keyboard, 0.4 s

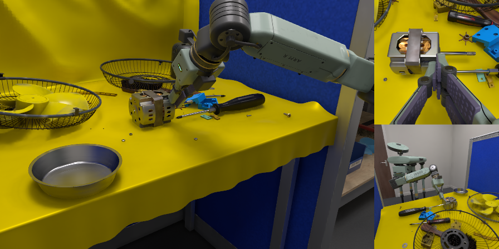R -18 234 745, -37 72 58, 84 1 54, 0. Camera 307, 1 38 93, 100 -3 0

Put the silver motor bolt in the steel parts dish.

> d8 w4
